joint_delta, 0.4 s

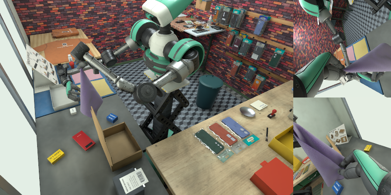R joints 52 21 -27 42 106 -97 -19, 505 -125 213, -69 62 -37, 67 74 0, 0, tips 14 38 125, 21 50 125, 4 51 126, -13 53 122, -28 55 109. L joints 72 10 -46 80 96 -84 -101, 487 -114 407, 43 -56 -71, 83 56 6, 0, tips 13 -41 125, 21 -50 125, 4 -50 125, -12 -47 122, -28 -49 109. Torso joints 353. Base. Camera 625 765 869, -42 -65 -63, -84 53 2

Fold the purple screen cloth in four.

Rt503530488i498484493m500492496r500494500l501494500 Lt505472488i499516493m500506497r500499500l500499500 B500500500
